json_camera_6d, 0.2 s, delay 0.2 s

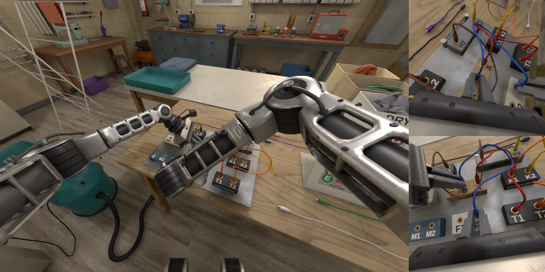R -20 113 509, 26 6 96, 93 26 -27, 11. L -12 40 585, 68 58 45, -13 70 -70, 11. Base. Head 0 45. Camera 1295, 0 -71 -70
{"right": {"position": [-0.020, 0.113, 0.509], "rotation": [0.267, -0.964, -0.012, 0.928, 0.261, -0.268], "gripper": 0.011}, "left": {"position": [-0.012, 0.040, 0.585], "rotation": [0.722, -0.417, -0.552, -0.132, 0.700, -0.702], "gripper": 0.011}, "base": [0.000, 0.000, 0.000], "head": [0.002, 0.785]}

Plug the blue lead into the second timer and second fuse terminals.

{"right": {"position": [-0.019, 0.115, 0.513], "rotation": [0.262, -0.965, -0.014, 0.927, 0.256, -0.273], "gripper": 0.000}, "left": {"position": [-0.012, 0.044, 0.591], "rotation": [0.729, -0.414, -0.545, -0.131, 0.698, -0.704], "gripper": 0.000}, "base": [0.000, 0.000, 0.000], "head": [0.001, 0.785]}
